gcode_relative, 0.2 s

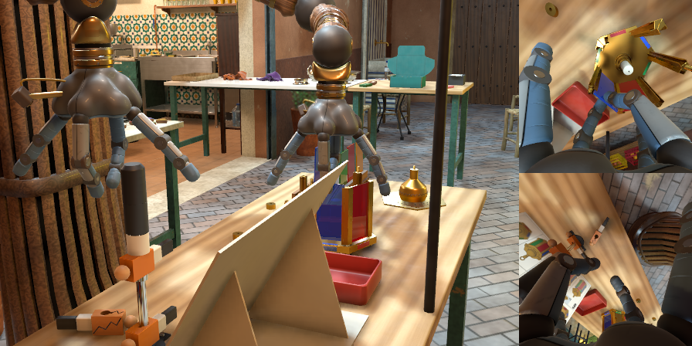R 416 -427 238, 0 0 -100, -25 97 0, 35, tips 0 -27 179, 146 0 157, 0 27 179, -146 0 158. L 643 -6 150, 0 -4 -100, -12 99 -4, 0, tips 0 9 178, 123 0 174, 0 -8 178, -116 0 177. Base. Camera 1033 -1124 474, -43 87 -24, 90 44 -2

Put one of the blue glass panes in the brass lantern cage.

T1 G91 G1 X0.0 Y0.0 Z0.0 A0.0 B0.0 C0.0 S34.4
T2 G91 G1 X0.0 Y-0.4 Z-6.5
